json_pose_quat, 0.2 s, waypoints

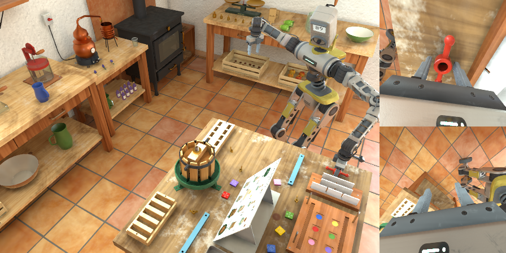R 341 -292 352, 0 0 -100, -100 0 0, 58. L 366 587 18, 0 0 -100, 87 50 0, 53. Base. Camera 1569 1193 1358, -33 -67 -67, -89 46 -3
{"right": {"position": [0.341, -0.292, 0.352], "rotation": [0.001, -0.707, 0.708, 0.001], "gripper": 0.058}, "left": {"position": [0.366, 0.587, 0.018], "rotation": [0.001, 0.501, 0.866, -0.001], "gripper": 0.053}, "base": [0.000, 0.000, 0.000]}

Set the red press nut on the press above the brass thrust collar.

{"left": {"gripper": 0.030}}
